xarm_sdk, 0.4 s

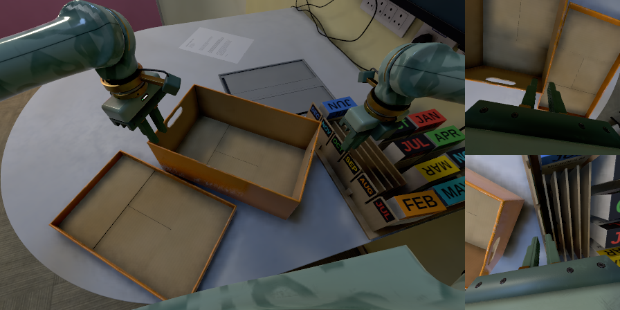R 394 -357 129, 1 0 -100, 10 -99 0, 13. L 483 94 179, -5 -9 -100, -82 58 -1, 22. Base. Head -11 57. Camera 161 -14 545, 53 -11 -84, -20 -98 0
right.set_servo_cartesian([394.3, -356.9, 129.4, 179.8, -0.6, 5.9])
right.set_gripper_position(104)
left.set_servo_cartesian([482.9, 93.8, 178.6, -179.5, -5.7, -125.3])
left.set_gripper_position(167)
base.move(0.0, 0.0, 0.0)
head.move(-11.4, 57.3)

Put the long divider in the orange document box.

right.set_servo_cartesian([392.5, -360.7, 116.4, 180.0, 0.1, 5.2])
left.set_servo_cartesian([482.9, 93.6, 178.7, -179.6, -5.7, -125.3])
